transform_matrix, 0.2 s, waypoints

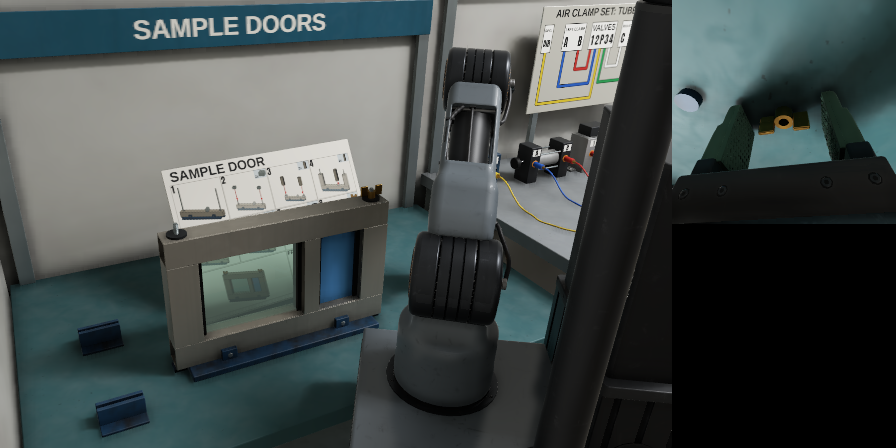R 18 -423 776, 0 0 -100, 87 -49 0, 64. Base. Camera 151 709 1453, 9 -89 -44, -99 -11 3
matrix: 0.493 0.870 -0.004 0.018 0.870 -0.493 0.001 -0.423 -0.001 -0.004 -1.000 0.776; gripper: 0.064
base: 0.000 0.000 0.000

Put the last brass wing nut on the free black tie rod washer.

matrix: 0.486 0.874 -0.004 0.018 0.874 -0.486 0.001 -0.422 -0.001 -0.004 -1.000 0.775; gripper: 0.026
